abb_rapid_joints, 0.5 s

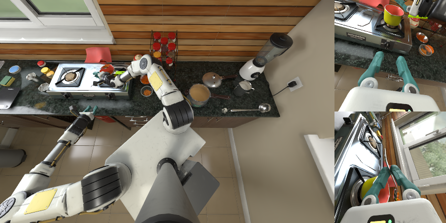R joints 23 84 46 75 -31 -39 71, 707 -48 276, 93 34 -12, 17 -12 98, 1. L joints 67 92 62 111 24 -3 -125, 533 112 234, 63 -63 -45, -70 -71 0, 29. Torso joints 887. Camera -16 -38 913, 26 -25 -93, -70 -71 0
T_ROB_R: MoveAbsJ [22.7,84.1,46.5,75.4,-30.8,-38.6,70.9], vmax, fine, tool0;
T_ROB_R: g_MoveTo 1.5;
T_ROB_L: MoveAbsJ [67.1,91.6,62.2,111.2,23.9,-2.9,-125.4], vmax, fine, tool0;
T_ROB_L: g_MoveTo 29.0;
Set_torso [886.9];

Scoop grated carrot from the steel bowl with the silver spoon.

T_ROB_R: MoveAbsJ [22.1,94.8,57.0,59.2,-54.0,-27.9,104.3], vmax, fine, tool0;
T_ROB_R: g_MoveTo 0.0;
T_ROB_L: MoveAbsJ [67.2,91.7,62.2,111.2,23.8,-2.8,-125.4], vmax, fine, tool0;
